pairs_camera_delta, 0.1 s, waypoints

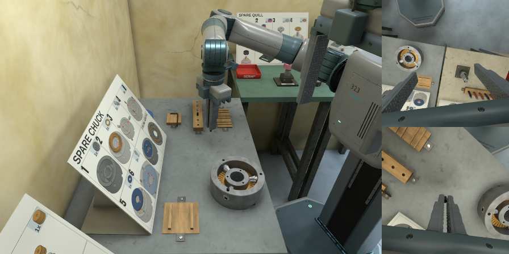R 70 -7 913, 1 80 60, 51 51 -69, 7. L 222 -15 413, 1 81 59, 32 56 -76, 128. Base. Camera 648, 0 -80 -59

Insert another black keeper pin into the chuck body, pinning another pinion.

R: position x=+20 y=+44 z=-70 rotation rx=-0.6 ry=-0.1 rz=+0.0 grip=-7 | L: position x=+0 y=-1 z=+0 rotation rx=+0.0 ry=+0.0 rz=+0.1 | base forward=+0 left=+0 turn_left=+0.0
